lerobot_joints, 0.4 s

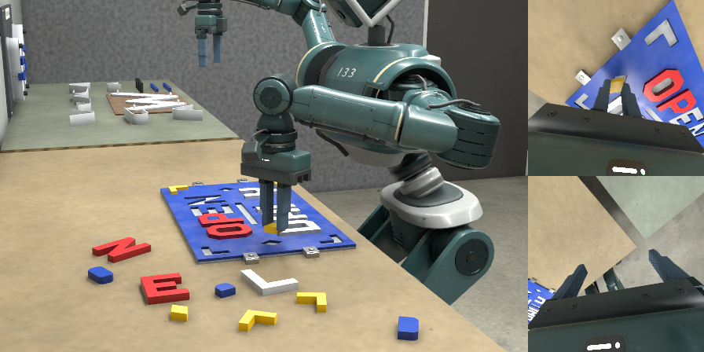R joints 21 122 -2 100 -57 103 -142, 301 -474 230, 0 0 -100, -51 -86 0, 110. L joints 84 82 -73 112 -87 101 -115, 378 397 49, 1 0 -100, 56 -83 0, 20. Torso joints 245. Base. Camera 712 1513 422, -26 -93 -25, -96 27 0
{"right_j1.pos": 20.6, "right_j2.pos": 121.6, "right_j3.pos": -2.4, "right_j4.pos": 99.8, "right_j5.pos": -56.6, "right_j6.pos": 103.4, "right_j7.pos": -142.3, "right_grip.pos": 100, "left_j1.pos": 84.1, "left_j2.pos": 81.5, "left_j3.pos": -72.7, "left_j4.pos": 112.5, "left_j5.pos": -86.5, "left_j6.pos": 100.6, "left_j7.pos": -114.5, "left_grip.pos": 19, "t1.pos": 244.5, "forward.pos": 0.0, "left.pos": 0.0, "turn_left.pos": 0.0}

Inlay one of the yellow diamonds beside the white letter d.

{"right_j1.pos": 20.6, "right_j2.pos": 121.6, "right_j3.pos": -2.4, "right_j4.pos": 99.8, "right_j5.pos": -56.6, "right_j6.pos": 103.4, "right_j7.pos": -142.3, "right_grip.pos": 100, "left_j1.pos": 82.9, "left_j2.pos": 80.7, "left_j3.pos": -73.2, "left_j4.pos": 113.3, "left_j5.pos": -87.3, "left_j6.pos": 99.1, "left_j7.pos": -113.5, "left_grip.pos": 13, "t1.pos": 244.6, "forward.pos": 0.0, "left.pos": 0.0, "turn_left.pos": 0.0}
